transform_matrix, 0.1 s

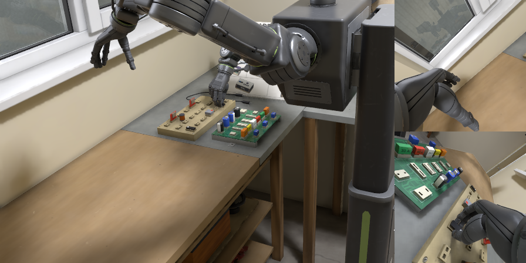R 561 -358 42, 12 1 -99, 0 100 1, 12, tips 13 27 104, 20 52 106, 6 51 105, -8 34 53, -18 33 48. L 502 267 416, 0 0 -100, -100 0 0, 81, tips 13 10 103, 18 -89 104, 3 -90 105, -11 -90 102, -24 -88 86. Base. Camera -308 1170 796, 49 -75 -44, -86 -51 -9
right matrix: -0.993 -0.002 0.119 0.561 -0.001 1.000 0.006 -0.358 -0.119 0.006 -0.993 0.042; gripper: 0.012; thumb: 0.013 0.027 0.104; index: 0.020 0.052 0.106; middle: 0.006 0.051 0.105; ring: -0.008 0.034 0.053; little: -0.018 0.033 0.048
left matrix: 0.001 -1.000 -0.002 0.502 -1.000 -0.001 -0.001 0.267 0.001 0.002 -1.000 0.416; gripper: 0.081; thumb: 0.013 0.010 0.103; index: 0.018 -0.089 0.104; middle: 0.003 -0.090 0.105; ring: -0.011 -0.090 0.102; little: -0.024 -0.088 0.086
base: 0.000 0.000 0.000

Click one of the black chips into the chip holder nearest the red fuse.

right matrix: -0.993 0.007 0.118 0.560 0.008 1.000 0.005 -0.359 -0.118 0.006 -0.993 0.054; gripper: 0.000; thumb: 0.013 0.033 0.103; index: 0.019 0.049 0.105; middle: 0.006 0.048 0.104; ring: -0.009 0.034 0.051; little: -0.017 0.033 0.047
left matrix: 0.001 -1.000 -0.002 0.502 -1.000 -0.001 -0.001 0.266 0.001 0.002 -1.000 0.416
